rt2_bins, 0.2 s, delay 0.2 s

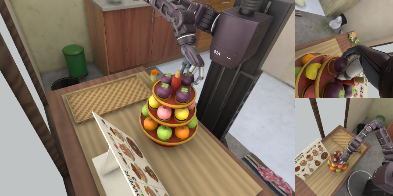R 429 36 278, 34 3 -94, -8 100 0, 44, tips 12 9 105, 20 66 105, 5 66 105, -8 35 49, -18 35 44. Base. Camera 903 325 659, -51 -53 -67, -75 66 6

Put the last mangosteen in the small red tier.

0 129 128 120 128 128 128 163 128 128 128 128 128 128 128 128 128 128 128 128 128 128 128 128 128 128
